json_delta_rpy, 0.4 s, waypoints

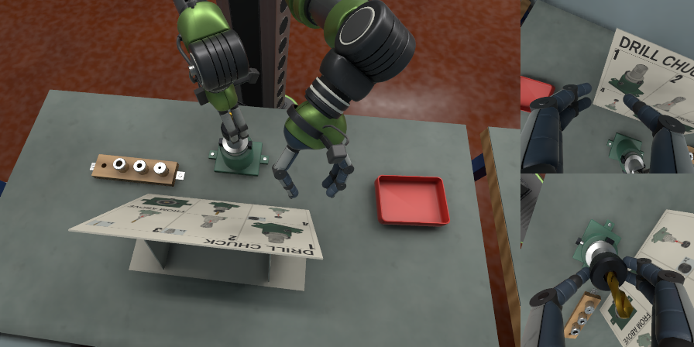R 416 284 159, 9 19 -98, 48 85 21, 43, tips 0 -30 145, 12 30 147, -12 29 146. L 495 513 273, 41 29 -86, 65 -76 6, 44, tips 0 32 145, 12 -30 147, -12 -30 147. Base. Camera 681 543 762, -31 -22 -93, -52 85 -3

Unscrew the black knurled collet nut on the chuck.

{"right": {"position": {"x": 1.0, "y": 1.0, "z": 1.1}, "rotation": {"roll": 0.0, "pitch": -0.6, "yaw": 57.4}, "grip": 0.22, "thumb": {"thumb_x": 0.0, "thumb_y": 13.1, "thumb_z": -3.0}, "index": {"index_x": 0.0, "index_y": -9.9, "index_z": -2.0}, "middle": {"middle_x": 0.0, "middle_y": -8.0, "middle_z": -2.0}}, "left": {"position": {"x": -0.2, "y": -0.1, "z": 0.1}, "grip": 0.36, "thumb": {"thumb_x": 0.0, "thumb_y": 0.2, "thumb_z": 0.0}, "index": {"index_x": 0.0, "index_y": -0.3, "index_z": 0.1}, "middle": {"middle_x": 0.0, "middle_y": -0.3, "middle_z": 0.1}}, "base": {"forward": 0.2, "left": 0.1, "turn_left": 0.0}}
